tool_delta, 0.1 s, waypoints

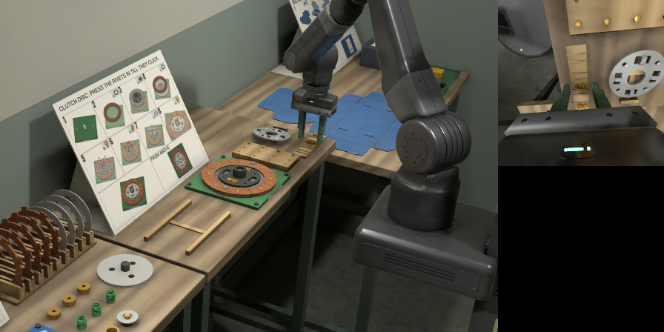R 228 907 1993, 0 100 0, -91 0 42, 42. Base. Camera 939, 3 45 89, 100 -7 0

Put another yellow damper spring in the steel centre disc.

R500499505500499500460 B500500500
